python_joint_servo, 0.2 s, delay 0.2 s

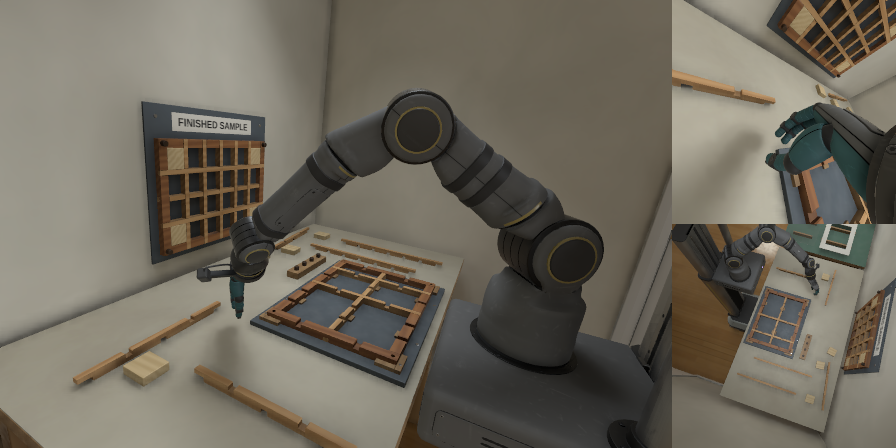R joints -27 48 -14 91 -45 33 101, 574 63 864, 0 0 -100, 71 -71 0, 25, tips 13 21 104, 20 58 105, 6 58 105. Torso joints 582. Base. Camera 154 546 1236, 39 -88 -27, -90 -43 9
arm.servo_j([-0.470, 0.831, -0.236, 1.583, -0.786, 0.579, 1.757])
arm.gripper.move(0.025)
arm.move_thumb(0.013, 0.021, 0.104)
arm.move_index(0.020, 0.058, 0.105)
arm.move_middle(0.006, 0.058, 0.105)
torso.move(0.582)
base.move(0.000, 0.000, 0.000)

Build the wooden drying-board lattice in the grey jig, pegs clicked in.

arm.servo_j([-0.326, 0.949, -0.092, 1.340, -0.806, 0.479, 1.393])
arm.gripper.move(0.024)
arm.move_thumb(0.013, 0.020, 0.104)
arm.move_middle(0.006, 0.058, 0.106)
